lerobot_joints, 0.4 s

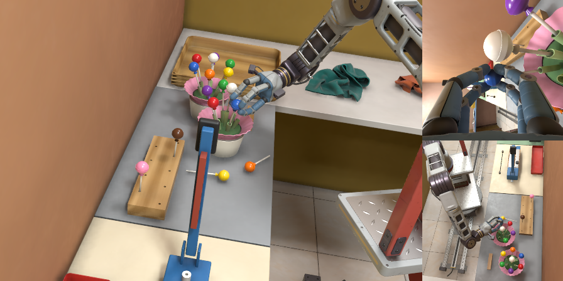R joints -8 67 81 68 86 18, 720 311 203, -41 87 -26, 31 -13 -94, 5, tips 19 -11 145, 18 10 146, -18 15 146, -18 -11 145. Torso joints 554. Base. Camera -430 751 896, 79 -26 -56, -23 -97 11
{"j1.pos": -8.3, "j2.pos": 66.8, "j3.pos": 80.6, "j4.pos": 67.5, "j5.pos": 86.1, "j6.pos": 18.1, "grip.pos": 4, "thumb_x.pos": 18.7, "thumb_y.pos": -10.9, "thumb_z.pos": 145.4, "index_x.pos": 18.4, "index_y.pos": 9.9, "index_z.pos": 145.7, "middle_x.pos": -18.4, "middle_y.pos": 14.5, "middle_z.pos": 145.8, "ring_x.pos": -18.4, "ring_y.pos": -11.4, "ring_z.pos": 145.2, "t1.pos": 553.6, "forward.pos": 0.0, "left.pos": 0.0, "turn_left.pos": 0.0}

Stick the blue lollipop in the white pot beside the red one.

{"j1.pos": -8.2, "j2.pos": 68.4, "j3.pos": 78.8, "j4.pos": 67.5, "j5.pos": 86.3, "j6.pos": 18.3, "grip.pos": 0, "thumb_x.pos": 18.6, "thumb_y.pos": -8.5, "thumb_z.pos": 144.4, "index_x.pos": 18.4, "index_y.pos": 3.7, "index_z.pos": 143.1, "middle_x.pos": -18.4, "middle_y.pos": 13.6, "middle_z.pos": 145.0, "ring_x.pos": -18.4, "ring_y.pos": -7.4, "ring_z.pos": 143.6, "t1.pos": 553.6, "forward.pos": 0.2, "left.pos": -0.1, "turn_left.pos": 0.0}
